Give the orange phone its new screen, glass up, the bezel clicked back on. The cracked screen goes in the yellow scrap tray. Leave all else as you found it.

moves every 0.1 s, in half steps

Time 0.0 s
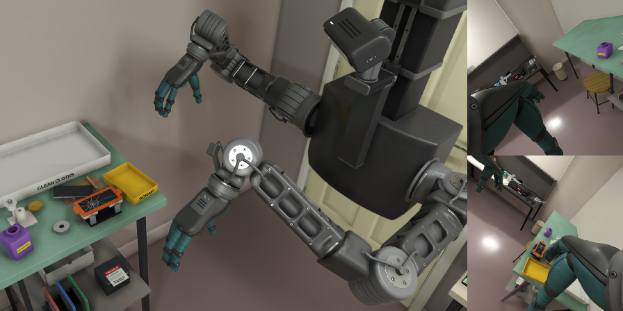C538 R477659504499600500426500433096t515488623i521606624m504606625r487607622e509669590 L490674398499600500575500566096t515512623i521394624m504394625r487393622e583666377

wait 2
Li501500500r500511501
Li502500500m501500500r500542494
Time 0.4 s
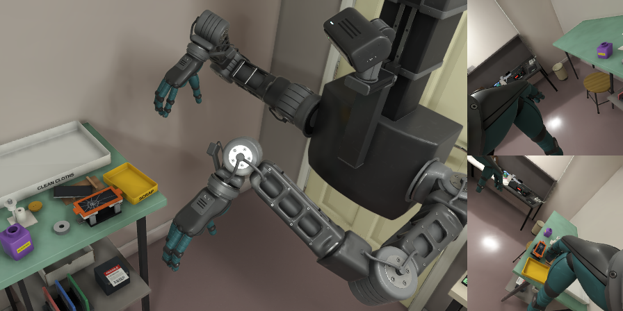C538 R477659504499600500426500433096t515488623i521606624m504606625r487607622e509669590 L490674398499600500575500566096t515512623i521394624m504394625r487395622e583666377

Lm502500500r502564467
Li502500500r503552448
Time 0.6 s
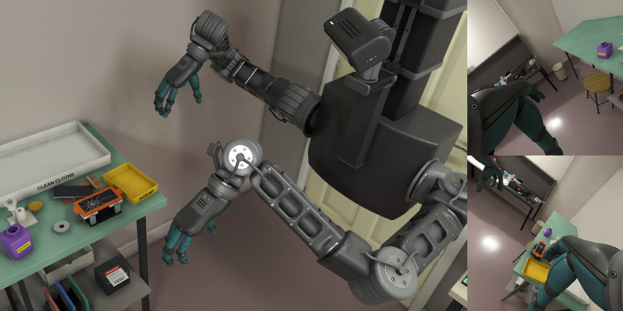C538 R477659504499600500426500433096t515488623i521606624m504606625r487607622e509669590 L490674398499600500575500566096t515512623i523395624m505394625r488436614e583666377

Lr503524455
Lr501503475
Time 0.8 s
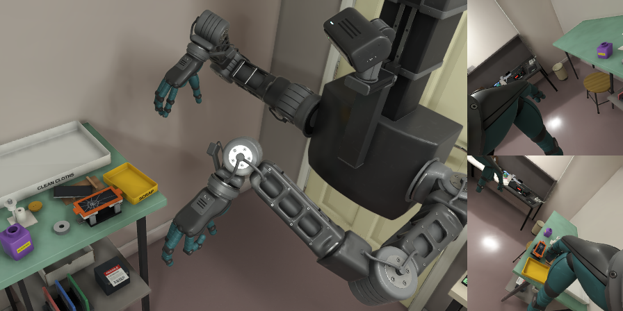C538 R477659504499600500426500433096t515488623i521606624m504606625r487607622e509669590 L490674398499600500575500566096t515512623i524395624m506394625r490460575e583666377

Lr500500492
Lr500500496
